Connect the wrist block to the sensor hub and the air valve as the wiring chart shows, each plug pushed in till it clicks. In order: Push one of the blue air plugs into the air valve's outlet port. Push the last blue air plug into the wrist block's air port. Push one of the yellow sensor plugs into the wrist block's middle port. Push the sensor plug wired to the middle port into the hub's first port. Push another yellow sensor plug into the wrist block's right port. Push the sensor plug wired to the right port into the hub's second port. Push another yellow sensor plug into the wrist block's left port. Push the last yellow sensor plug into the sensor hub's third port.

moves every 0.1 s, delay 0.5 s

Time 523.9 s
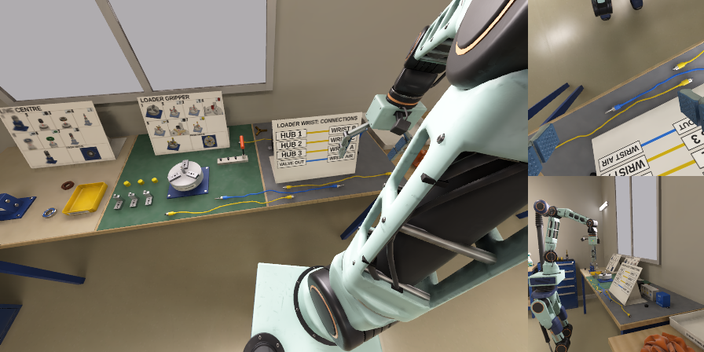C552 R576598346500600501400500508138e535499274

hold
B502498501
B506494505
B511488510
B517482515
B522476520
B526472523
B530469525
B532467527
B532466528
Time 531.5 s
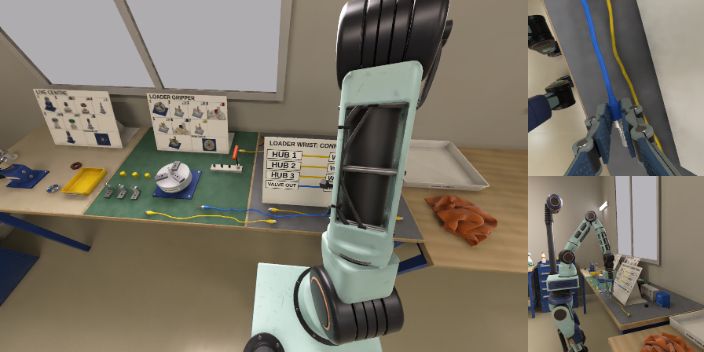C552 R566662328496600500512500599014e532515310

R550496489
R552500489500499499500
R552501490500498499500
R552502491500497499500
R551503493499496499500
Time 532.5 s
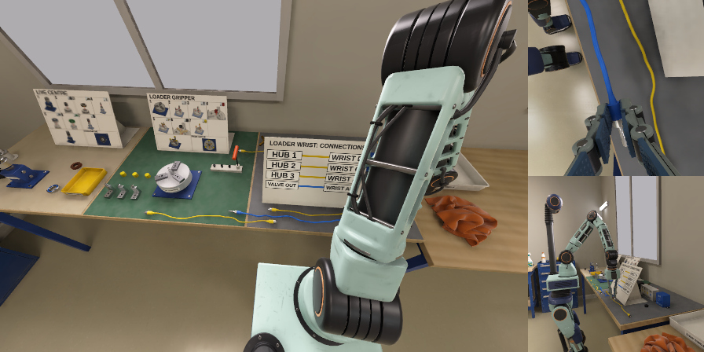C552 R607655321495600500508500600014e555520312

R518489532500475499500e505508504
R509488539501473499500e500506505
R502489543501471500500
R498492543500471500500
R497496544500471500500
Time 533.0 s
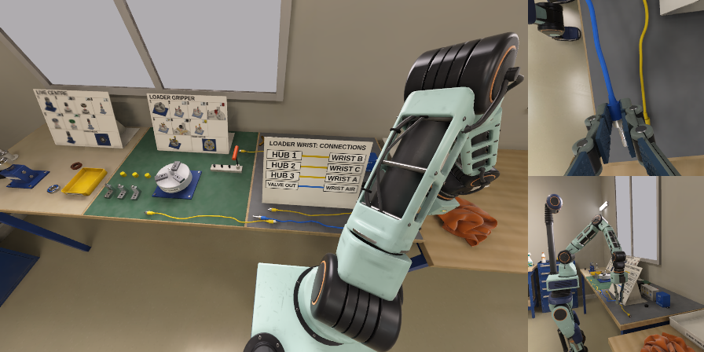C552 R632655324496600499484501599014e568529316

R495502544500471500500
R495506544501470500500
R493511543501471500500
R493516543501472500500
R492520541500474500500
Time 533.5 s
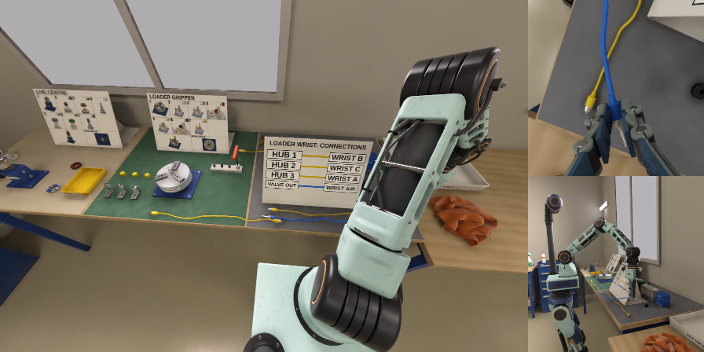C552 R634650347497600497436500577014e568533320

R492522536500477500500
R494519527501483500500
R496514517501489500500
R498507508501494500500
R499502502
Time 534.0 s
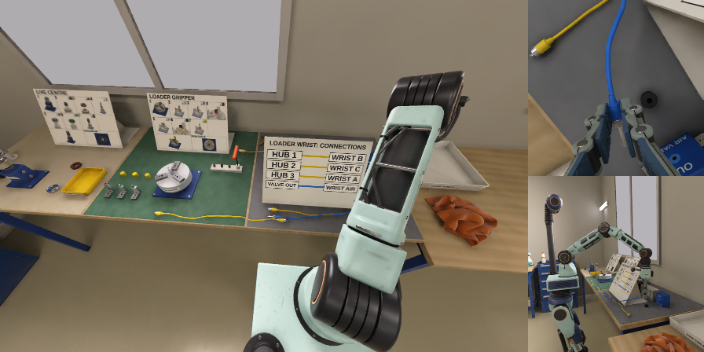C552 R631655371498600495405500531014e571546327

hold
hold
R499501505
R498501510
R498501511
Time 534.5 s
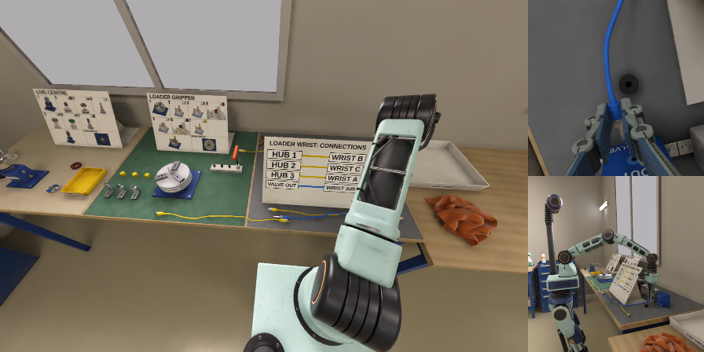C552 R628663381499600495400500507014e572553330

R500501509
R501501508
R501500508501500500500
R500500509
R500500511
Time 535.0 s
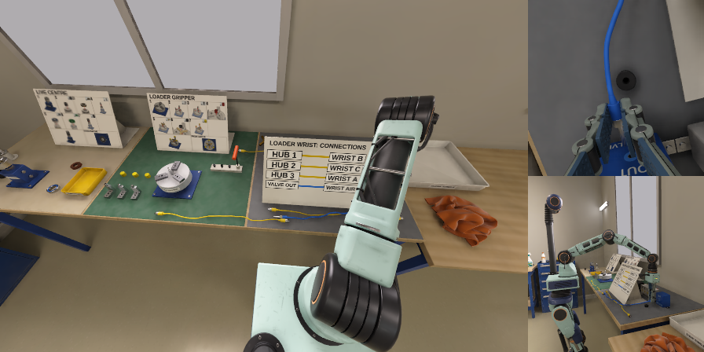C552 R628663384499600496400500508014e572555332

R501499516
R501499516
R501499517
R501499518502499499500
R501499517
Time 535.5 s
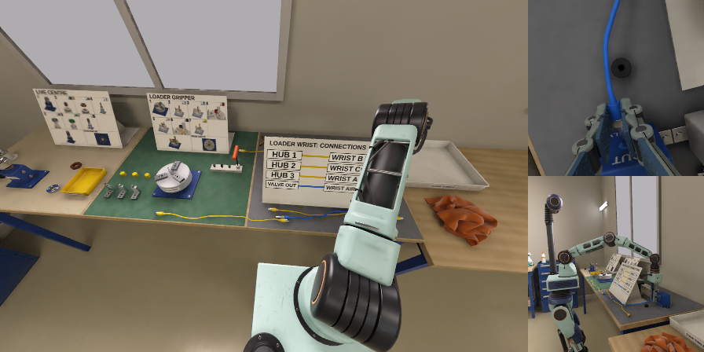C552 R628664389499600496400499508014e573560333

hold
hold
R501498510
R501498511503500500500
hold
